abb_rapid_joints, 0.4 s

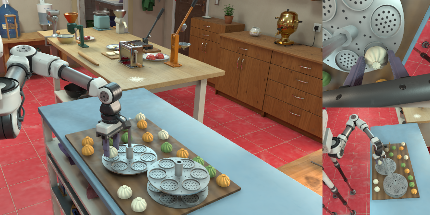R joints -65 103 95 132 83 77 2, 598 -2 70, -1 -1 -100, -92 -39 1, 47. Torso joints 659. Base. Camera 68 -922 706, 58 71 -40, 78 -62 4
MoveAbsJ [-65.3,103.0,95.1,131.6,82.8,77.3,2.5], vmax, fine, tool0;
g_MoveTo 47.0;
Set_torso [658.5];
Set_base [0.0,0.0,0.0];

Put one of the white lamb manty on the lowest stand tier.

MoveAbsJ [-64.9,102.2,96.8,131.5,84.4,76.5,2.6], vmax, fine, tool0;
g_MoveTo 60.0;
Set_base [-0.1,0.2,0.0];
